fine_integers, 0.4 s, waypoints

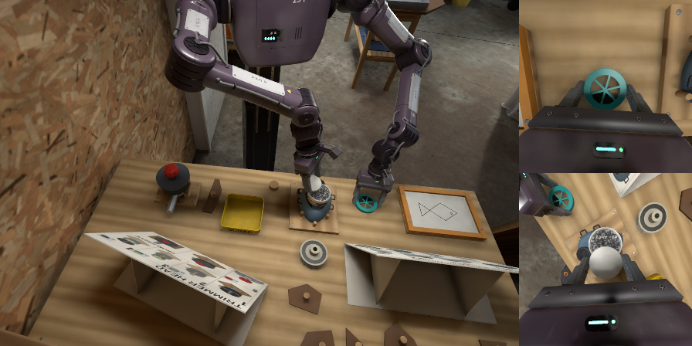R 447 45 162, 20 21 -96, 73 -69 0, 62. L 477 266 17, 29 -13 -95, -41 -91 0, 77. Base. Camera 950 -258 902, -60 15 -78, 21 98 3
44708,4465,16239,-27522,-11813,-4118,6197,47653,26555,1698,29703,-6349,4856,7685,0,0,0

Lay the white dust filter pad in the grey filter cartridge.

46915,6642,15133,-27521,-11813,-4129,5709,47678,26597,1590,29686,-6337,4835,6287,-3,11,-2
